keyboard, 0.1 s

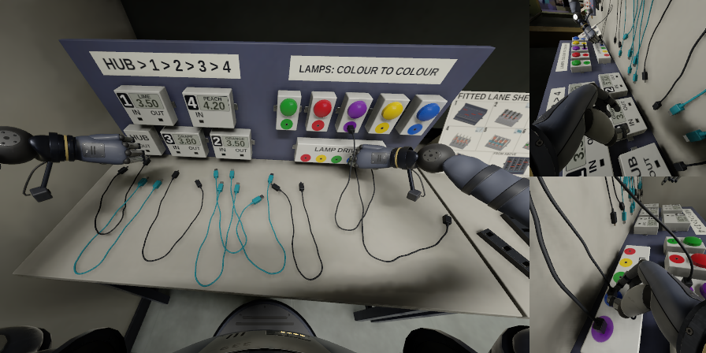R 327 440 470, 3 68 74, -100 0 4, 2, tips 20 35 123, 16 59 125, 7 45 63, -10 43 56, -22 42 51. L -382 355 403, 5 66 75, -100 0 7, 17, tips 15 -24 124, 15 -70 125, 6 -43 74, -10 -40 66, -21 -40 59. Base. Head 0 48. Camera 1326, 0 74 67, 100 0 0

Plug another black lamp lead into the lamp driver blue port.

R> d1 w2 x2 L> a1 r2 s5 x1
